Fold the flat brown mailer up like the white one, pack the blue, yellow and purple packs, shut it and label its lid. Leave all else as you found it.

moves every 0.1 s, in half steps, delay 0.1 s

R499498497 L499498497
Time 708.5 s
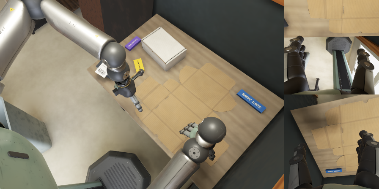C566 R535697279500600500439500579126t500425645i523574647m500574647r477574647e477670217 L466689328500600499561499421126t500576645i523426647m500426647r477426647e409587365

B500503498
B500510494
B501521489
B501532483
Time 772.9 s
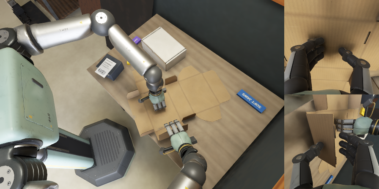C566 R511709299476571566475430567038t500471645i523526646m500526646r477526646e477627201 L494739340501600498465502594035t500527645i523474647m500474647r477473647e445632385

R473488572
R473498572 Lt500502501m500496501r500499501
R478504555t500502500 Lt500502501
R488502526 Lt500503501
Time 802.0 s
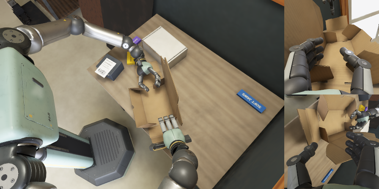C566 R507696294484576562480435574070t500455645i523543647m500543646r477543646e468631194 L488721357536507407410530467040t500530645i523472647m500472647r477472647e392671427

R514498501500496500500 L504508499 B495512490
R516500499500496500500 L505508497499496504500 B495513490
R518500499500496500500 L509506497499496504500 B495513490
R518500499500496500500 L509508497499496504500 B495513490
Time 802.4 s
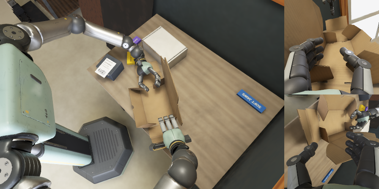C566 R506696294483577562480436574070t500455645i523543647m500543646r477543646e464630198 L488721357536507407410530468040t500530645i523472647m500472647r477472647e392673430

R518500499500496500500 L507508497500496502500 B495513490
R516498500500496500500 L505508497500496502500 B495512490
R514498500 L504508499497496504500 B495511491
R510498499500498500500 L504506499 B496509493
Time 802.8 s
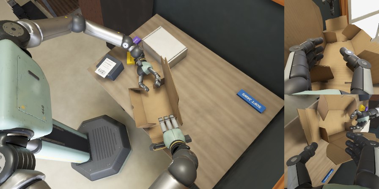C566 R506696294483576562480436574070t500455645i523543647m500543646r477543646e459630202 L488721357536506407410531468040t500530645i523472647m500472647r477472647e392674433

R506500499 L502506498499498504500 B498507495
R506500499 B499504497
Lr500501500
hold
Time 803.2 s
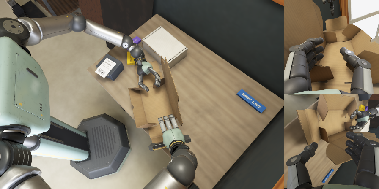C566 R506696294484576562481436574070t500455645i523543647m500543646r477543646e458630204 L488721357536506407410530468040t500530645i523472647m500472647r477472647e392674434

hold
Rt500504500i500496500m500496500r500496500 L498498500500500500500
Rt500508500i500493500m500493500r500493500
Rt500511500i500490500m500490500r500490500
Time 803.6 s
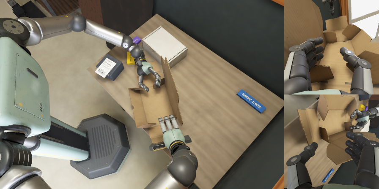C566 R506696294484576562481436574068t500456645i523542647m500542646r477542646e458630204 L489721357536507407411531468040t500530645i523472647m500472647r477471647e392674434

Rt500512500i500489500m500488500r500488500
Rt500504500i500497500m500497500r500497500
Rt500507500i500496500m500497500r500497500
Rt500501500i500499500m500499500r500499500
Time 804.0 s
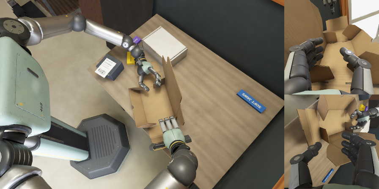C566 R506696294484576562481436574048t500467645i523532647m500532646r477533647e458630204 L489721357536506407411531468040t500530645i523472647m500472647r477471647e392674434

Rt500504500i500495500m500495500r500495500
Rt500504500i500495500
Rt500501500i500499500m500499500r500499500
Rt500511498i500495499m500495499r500495499
Rt500501500i500498500m500499500r500499500
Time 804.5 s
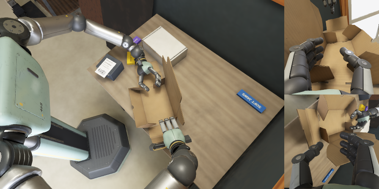C566 R506696294484576562481436574041t500470645i523528647m500529646r477529647e458630204 L489721357536506407410531468040t500530645i523472647m500472647r477471647e392674434

Rt500505500i500497500m500497500r500497500
Rt500498501i500500501m500500501r500500501 Lr500502500
R500504486502500500500i500501500 L494502501500504500500
R501516458508502501500i500501500 L491502509500508500500
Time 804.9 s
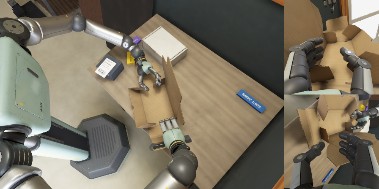C566 R507697293484576563481435574036t500473645i523526647m500527647r477527647e457630204 L488721357535506407410531468040t500530645i523472647m500472647r477471647e392673434

R503532426514504504500 L488500513500510502500
R506546402518504504500t500499500 L488498515500510502500
R504566414516504504500 L488500515500512500500
R501588454510502503500 L488500515502512500500
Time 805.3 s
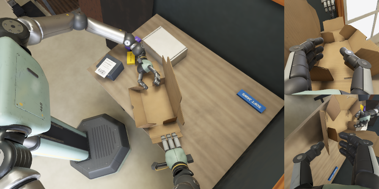C566 R508707275484568571485427566037t500472645i523527647m500527647r477527647e451635196 L486721360528506404408531476040t500530645i523472647m500472647r477471647e395671434

R498596498504502500500 L490500513500508500500
R493590525 L495498509
R487564545 L496500503500502500500
R483524560
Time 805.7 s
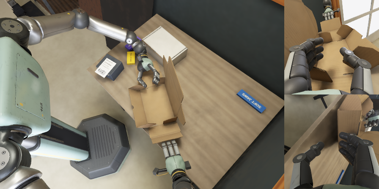C566 R507726278484567573486425565037t500472645i523527647m500527647r477527647e453643201 L486721362524507403407531479040t500530645i523472647m500472647r477471647e397669434

R482494570500500500500e514506518
R482474570504500500500
R482470568
R482476564504500500500 Lr500502499
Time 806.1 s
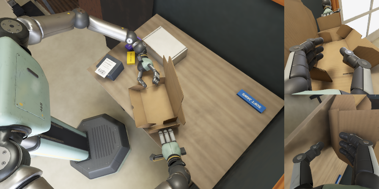C566 R504723293484565574486424564037t500472645i523527647m500527647r477527647e454644203 L485721362524507403407531480040t500530645i523472647m500472647r477471647e397669434

R482484566r500500499
R484496565500500500500
R485502559490500497500
R489506545479500493500
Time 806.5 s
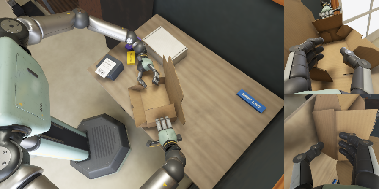C566 R500721307484567573486425565035t500472645i523527647m500525646r477526646e457646207 L485721362524507403407531480040t500530645i523472647m500472647r477472646e397669434

R490508531467500492500m500502500 Lr500501500
R491510521459500491500
R494512513457502485500e531472544 Lr500501501
R497516508461508473500i500499500r500500501
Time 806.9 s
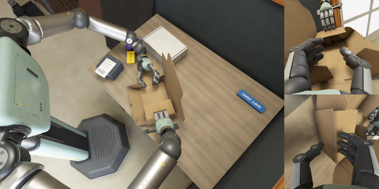C566 R500722312490584554481445582038t500472645i523528646m500528646r477527646e463642215 L485721362524507403407531480040t500530645i523472647m500472647r477472646e397669434

R500518502464514463500m500500501
R500522500467516458500i500495500m500498501r500499501 Lr500501500
R504522498469516452500i500492500 L500500498500500502500
R507520495472514446500i500489500m500495500
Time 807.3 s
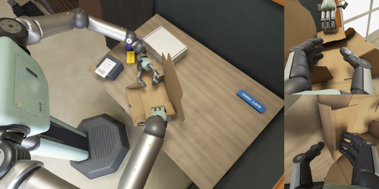C566 R500723314517591537478467592041t500472645i523536647m500531647r477527647e465640218 L485721362524507403407532480040t500530645i523472647m500472647r477471647e397669434

R509518491477512441500i500484500
R513516490477512439500i500479499m500493499e515518542
R514514488481510439500i500474498e511522544
R509514489485506442500i500472497m500498499e508522533 L502500498
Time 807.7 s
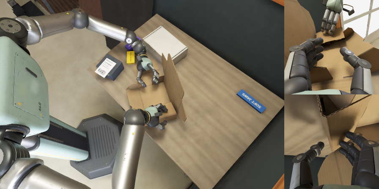C566 R502720315560577524477488597036t500472645i523536647m500525647r477526647e467642224 L485721362524507403407531480040t500530645i523472647m500472647r477471647e398669434

R504514486488504450500i500475497m500501500e507508529
R504514486488504462500i500478497m500502500e514492534
R506514487491504475500i500484498e514486532 Lr500501499
R503514488e508492521
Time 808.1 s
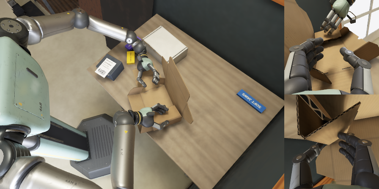C566 R503719314579558520478496597039t500469645i523522646m500526646r477526647e469640228 L485721362524507403407531480040t500530645i523472647m500472647r477472647e398669434

Ri500489498
Rt500504499i500490499
Rt500505499i500491499
R503514488t500502499i500494500m500497500r500495499 Lr500501500
R504514486t500501499i500495500m500495500r500494499
R506514485
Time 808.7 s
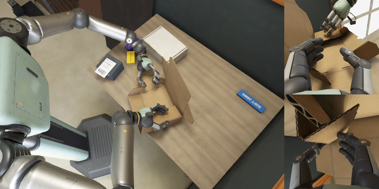C566 R503719314580557520478497597039t500469645i523522646m500525646r477525647e469639229 L485721362524507403407531480040t500530645i523472647m500472647r477472646e397669434

R506516483m500495500r500495500
R506516483i500494500m500495500r500496500
R506516481i500494500m500495500r500496500 Lr500501501
R506516481492500499500m500495500r500496500
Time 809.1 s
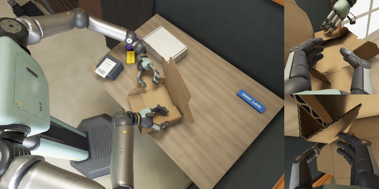C566 R503719313580557520478497597032t500470644i523525647m500519647r477519646e470637228 L485721362524507403407531480040t500530645i523472647m500472647r477472646e397669434

R508518481i500497499m500495500r500496500
R508518481i500497499m500495500r500496500
R508518481i500497499m500495500r500496500
R506518481i500498499m500495500r500496500
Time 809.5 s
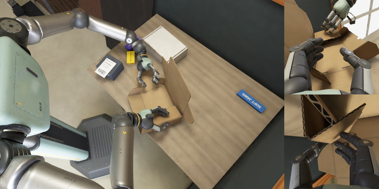C566 R504719312580557520478497597026t500470644i523530647m500514647r477514646e470636228 L485721362524507403407531480040t500530645i523472647m500472647r477471647e397669434

Ri500499499m500495500r500496500
Ri500499500m500495500r500496500 Lr500501499
Ri500500501m500495500r500496500
Ri500500501m500495500r500496500 Lr500501499
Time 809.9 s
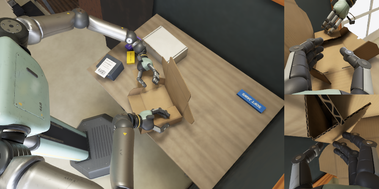C566 R504719311580557520478497597021t500470644i523534646m500508647r477510646e470635228 L485721362524507403407531480040t500530645i523472647m500472647r477472647e397669434

Ri500500501r500495500
Rm500500499r500498500
Rt500509498i500495500m500496498r500497498
Rt500519495i500489499m500491496r500493496
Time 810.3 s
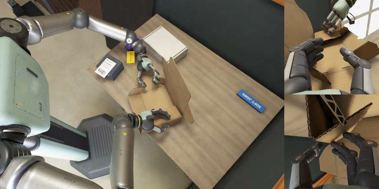C566 R504719310580557520478497597017t500470644i523535646m500505647r477506646e470635228 L485721362524507403407531480040t500530645i523472647m500472647r477472646e397669434

Rt500525491i500485498m500488494r500489494
Rt500521492i500484498m500489495r500490496
Rt500514495i500483498r500492498
Rm500490497
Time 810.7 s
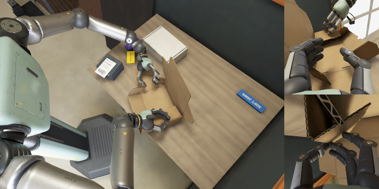C566 R504719311580557520478497597000t500486640i523534646m500499644r477496641e470635228 L485721362524507403407531480040t500530645i523472647m500472647r477472646e397669434

Lr500500501
Rm500490496
Rt500512495
Lr500501500
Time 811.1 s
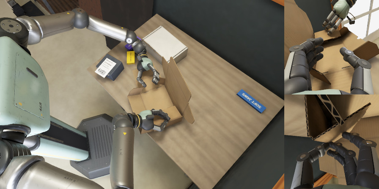C566 R504719311580557520478497597000t500486641i523533646m500499645r477493641e470635228 L485721362524507403407531480040t500530645i523472647m500472647r477471647e397669434

hold
hold
R500500498500500500500 Lr500502499
hold
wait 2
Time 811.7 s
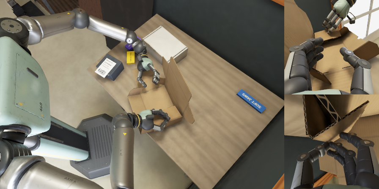C566 R504719311580557520478496597000t500487641i523527646m500499645r477493641e470635228 L486721362524507403407531480040t500530645i523472647m500472647r477472646e397669434

R498498500500500500500
hold
Rt500514494i500490498m500492495r500499500
hold
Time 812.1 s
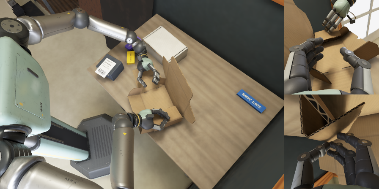C566 R504718312580556521478495597000t500488641i523520644m500500646r477493641e470635228 L485721362524507403407531480040t500530645i523472647m500472647r477471646e397669434

Ri500493499
Rt500509495i500495499m500493496r500502500
Rt500499499i500499500m500504499r500513503
Rt500488503i500503502m500515501r500524505 Lr500502500
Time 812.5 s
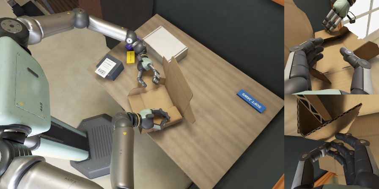C566 R504718312580556521478495597000t500491640i523517644m500503646r477493641e470635228 L485721362524507403407531480040t500530645i523472647m500472647r477471646e397669434

Rt500484504i500504502m500513501r500520504
Rt500486504i500504502m500516502r500518503
Rt500492503i500503502m500510501r500511502
hold
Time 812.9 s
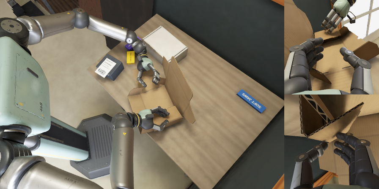C566 R503718312580556521478495597023t500478644i523521646m500518647r477516646e470635227 L485721362523507403407531480040t500530645i523472647m500472647r477471646e397669434

Rt500499501
R503510494496500500500r500502500
R503522494492500499500t500501500m500500499
R503528494490500499500m500499499 Lr500502501
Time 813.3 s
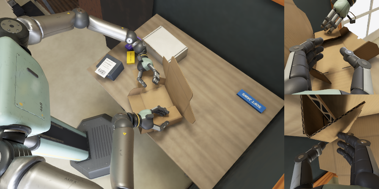C566 R503718312580556521478496597029t500476645i523523647m500522647r477521647e470636228 L485721362524507403407531480040t500530645i523472647m500472647r477471646e397669434

R502528496i500498501
R502530496t500501500
R503528494i500501502r500499500 Lr500502500
Rt500505499i500501501m500498500r500497499
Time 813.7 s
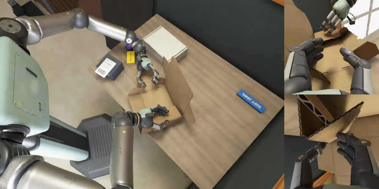C566 R503719313580556520478497597028t500476645i523520645m500521646r477521647e470637229 L485721362524507403407531480040t500530645i523472647m500472647r477472647e398669434

Rt500509497i500499500m500496499r500495498 Lr500502499
Rt500510497i500498501m500495499
Rt500515495i500494500m500493498r500493498
R501526488t500521491i500490499m500490497r500490497 Lr500501499
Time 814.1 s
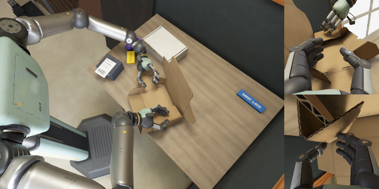C566 R504719313580556520478497598021t500480644i523521644m500518646r477517645e470637229 L485721362524507403407531480040t500530645i523472647m500472647r477473647e398669434

Rt500522490i500489498
R501528488 Lr500500499
R501528488
R501528488 Lr500499500
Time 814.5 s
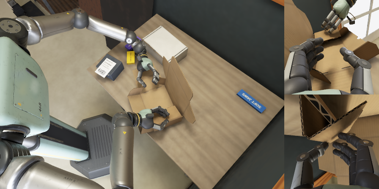C566 R504719312580556520478497597008t500484643i523525644m500509643r477508643e470636229 L485721362524507403407531480040t500530645i523472647m500472647r477473646e398669434

R501528488
R501528488
R502528486 Lr500500501
R502528486 Lr500500501
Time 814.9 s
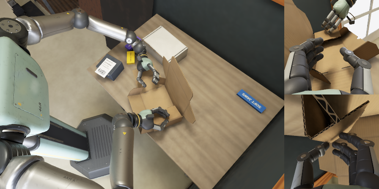C566 R504719312580556520478496597005t500486642i523527645m500509643r477508642e470634229 L485721362524507403407531480040t500530645i523472647m500472647r477472646e398669434

R502528486
hold
hold
hold
